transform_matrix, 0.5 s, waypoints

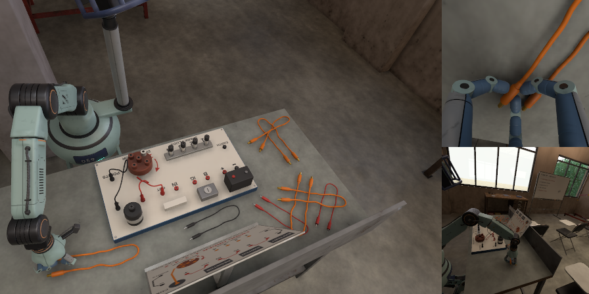R 532 -157 12, 1 0 -100, 98 -17 1, 16, tips 0 -19 132, 13 7 131, -12 8 131. Base. Camera 979 92 1047, -52 33 -79, 43 90 10
matrix: 0.174 0.985 0.007 0.532 0.985 -0.174 -0.005 -0.157 -0.004 0.008 -1.000 0.012; gripper: 0.016; thumb: 0.000 -0.019 0.132; index: 0.013 0.007 0.131; middle: -0.012 0.008 0.131
base: 0.000 0.000 0.000

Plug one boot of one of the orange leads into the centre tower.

matrix: 0.174 0.985 0.006 0.532 0.985 -0.174 -0.005 -0.157 -0.004 0.007 -1.000 0.034; gripper: 0.001; thumb: 0.000 -0.016 0.130; index: 0.012 0.004 0.130; middle: -0.014 0.006 0.132
